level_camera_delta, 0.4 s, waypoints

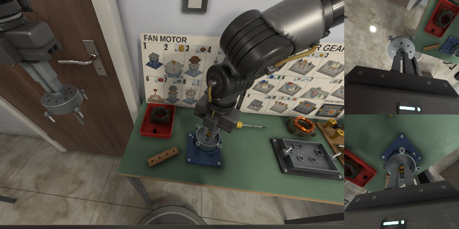R 120 392 252, 0 100 0, 80 0 -61, 15. L -269 207 260, 0 100 0, 100 0 -2, 7. Base. Head 0 50. Camera 509, 0 77 64, 100 0 0

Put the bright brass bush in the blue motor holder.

R500511500500500500485 L500499499500500500493 B500500500
